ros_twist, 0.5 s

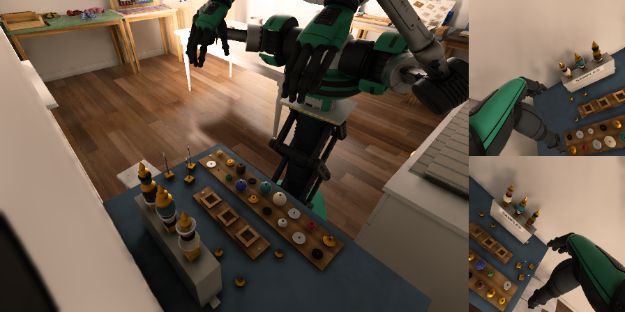R 443 -175 460, 0 0 -100, 100 0 0, 96, tips 15 -12 123, 21 106 124, 4 106 125, -13 107 122, -28 104 102. L 511 144 496, 0 0 -100, -100 0 0, 96, tips 15 12 123, 21 -106 124, 4 -106 125, -13 -107 122, -28 -104 102. Base. Camera 956 335 702, -58 -48 -66, -64 76 1

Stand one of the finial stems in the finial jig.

right_twist: {linear: {x: 0.001, y: 0.001, z: 0.000}, angular: {x: 0.00, y: 0.00, z: 0.00}}
right_gripper: {position: 0.096}
right_thumb: {thumb_x: 0.000, thumb_y: 0.000, thumb_z: 0.000}
right_index: {index_x: 0.000, index_y: 0.000, index_z: 0.000}
right_middle: {middle_x: 0.000, middle_y: 0.000, middle_z: 0.000}
right_ring: {ring_x: 0.000, ring_y: 0.000, ring_z: 0.000}
right_little: {little_x: 0.000, little_y: 0.000, little_z: 0.000}
left_twist: {linear: {x: 0.000, y: 0.000, z: 0.000}, angular: {x: 0.00, y: 0.00, z: 0.00}}
left_gripper: {position: 0.096}
left_thumb: {thumb_x: 0.000, thumb_y: 0.000, thumb_z: 0.000}
left_index: {index_x: 0.000, index_y: 0.000, index_z: 0.000}
left_middle: {middle_x: 0.000, middle_y: 0.000, middle_z: 0.000}
left_ring: {ring_x: 0.000, ring_y: 0.000, ring_z: 0.000}
left_little: {little_x: 0.000, little_y: 0.000, little_z: 0.000}
cmd_vel: {linear: {x: 0.151, y: 0.103}, angular: {z: -0.199}}
